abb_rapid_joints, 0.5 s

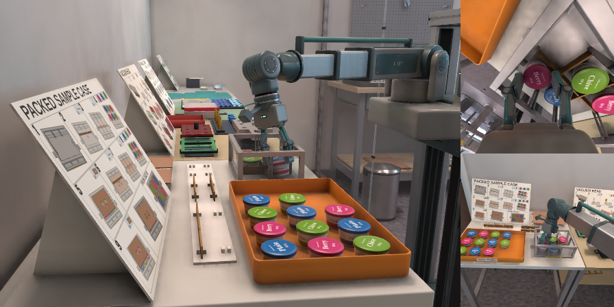R joints -31 90 116 111 14 -93 -14, 603 389 59, -17 17 -97, 68 -69 -24, 53. Torso joints 650. Camera 832 1409 328, -11 -97 -24, -99 11 0
MoveAbsJ [-30.6,90.0,115.8,111.2,13.6,-93.4,-13.9], vmax, fine, tool0;
g_MoveTo 52.7;
Set_torso [649.8];

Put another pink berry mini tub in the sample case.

MoveAbsJ [-30.6,89.8,115.6,111.0,13.6,-93.1,-13.4], vmax, fine, tool0;
g_MoveTo 67.7;
